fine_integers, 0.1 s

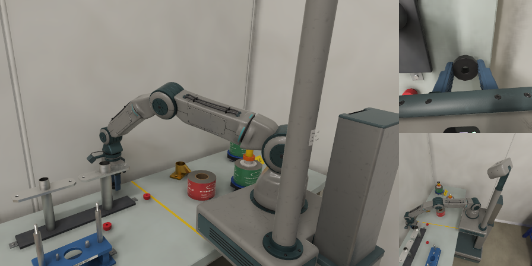R 671 269 34, 0 -1 -100, 99 16 0, 38. Base. Camera -399 641 654, 76 -57 -33, -59 -81 4
67126,26949,3436,20346,23799,-103,3789,0,0,0

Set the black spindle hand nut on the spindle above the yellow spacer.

67215,23847,4618,20087,24130,-97,2320,-9,0,1
